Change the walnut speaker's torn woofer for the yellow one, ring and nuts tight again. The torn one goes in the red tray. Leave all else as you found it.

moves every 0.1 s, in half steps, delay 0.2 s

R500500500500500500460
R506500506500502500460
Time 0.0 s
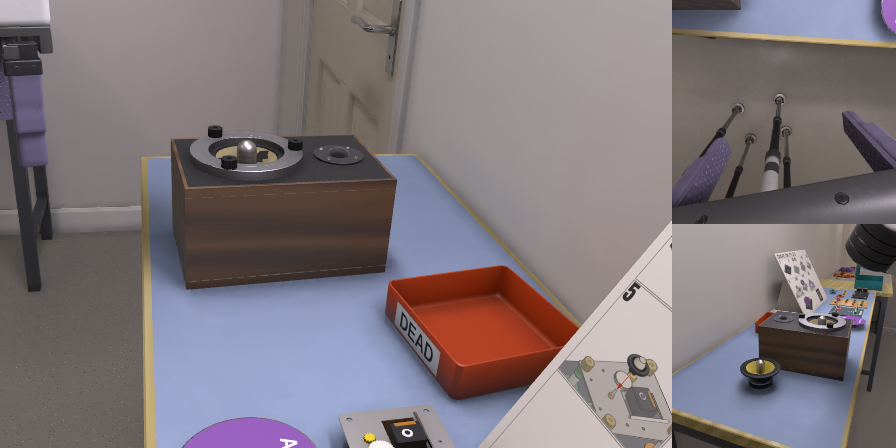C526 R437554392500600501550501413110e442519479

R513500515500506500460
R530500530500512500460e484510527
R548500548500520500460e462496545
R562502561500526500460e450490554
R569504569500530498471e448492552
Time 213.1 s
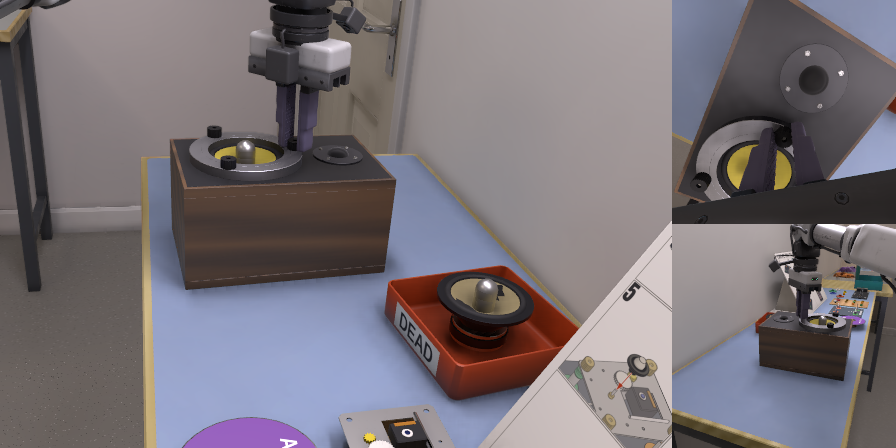C526 R494572450501600501585500447016e416528493

hold
hold
hold
R500498500
R502486500
R500470500
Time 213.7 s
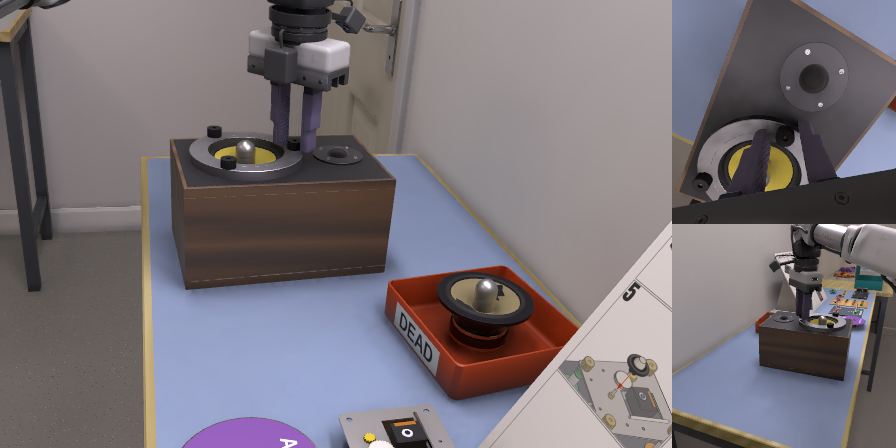C526 R494572450501600501584500446029e416529493

R496446498
R490424497500500500540
R471416488498500500540
R448422476498500500540
R434438471500500502540
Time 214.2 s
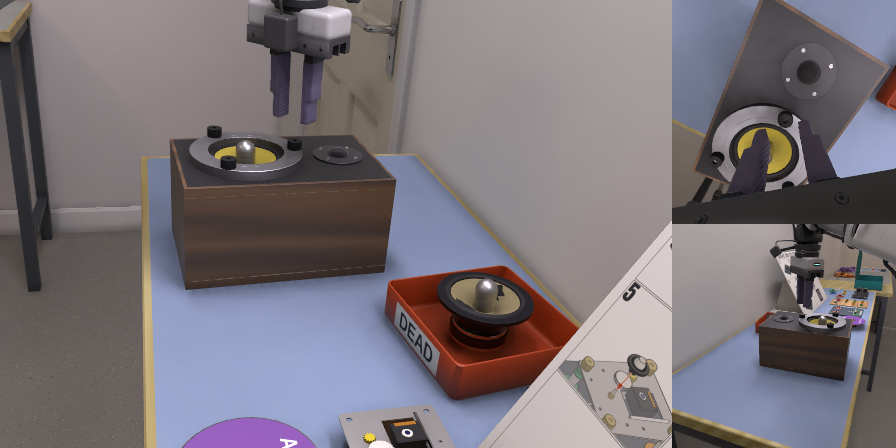C526 R492558450501600501584500446029e414521491

R432454471500500502540
R448472476500500500540
R467484485
R485492493498500502500
R496498498
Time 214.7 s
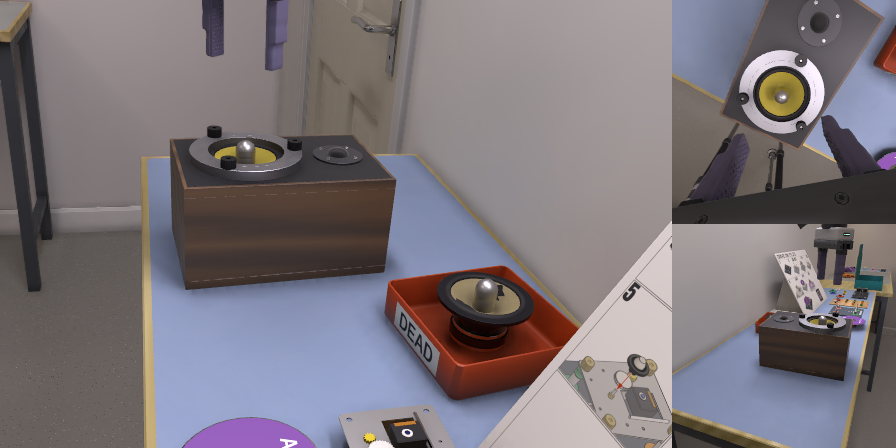C526 R477545443501600501584499446086e406516491

hold
hold
hold
hold
hold
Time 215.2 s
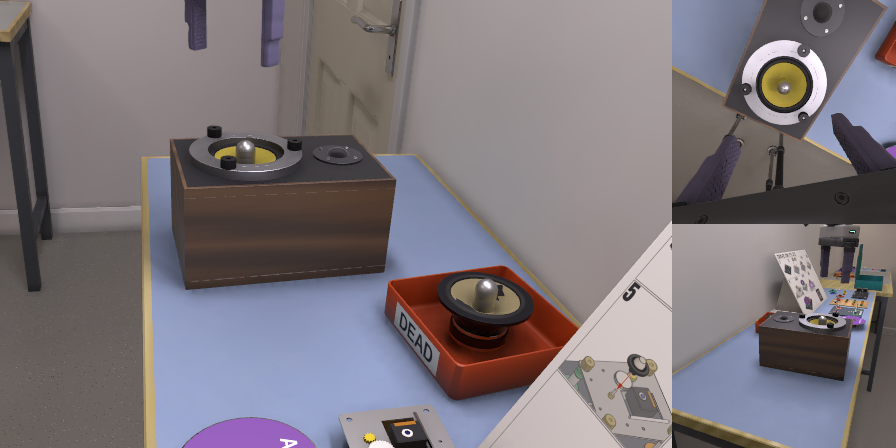C526 R476545442500600500584500446090e406516491

hold
hold
hold
hold
hold
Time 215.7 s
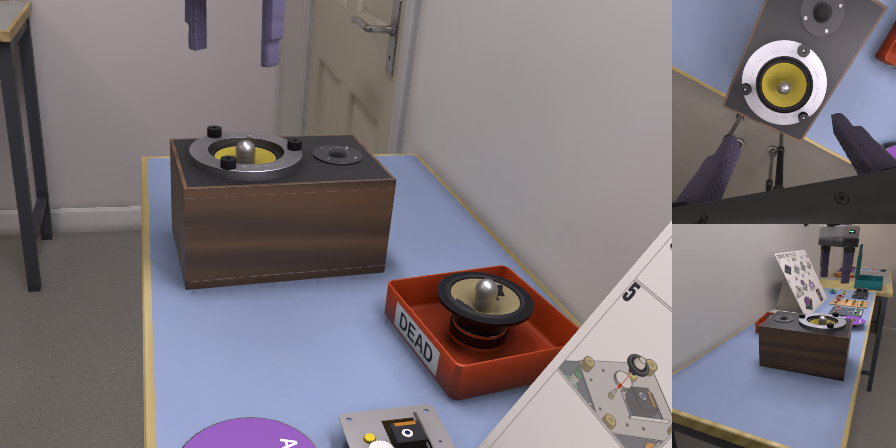C526 R476545442500600500584500446090e406516491

done
